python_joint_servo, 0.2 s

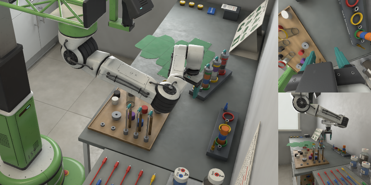R joints 5 74 -94 108 73 -92 30, 714 348 1016, 1 0 -100, 96 -29 1, 65. Torso joints 549. Base. Camera 939 -976 2121, -26 71 -65, 92 38 6
arm.servo_j([0.088, 1.285, -1.636, 1.878, 1.272, -1.602, 0.516])
arm.gripper.move(0.065)
torso.move(0.549)
base.move(0.000, 0.000, 0.000)

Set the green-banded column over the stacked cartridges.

arm.servo_j([0.021, 1.281, -1.655, 1.986, 1.273, -1.619, 0.456])
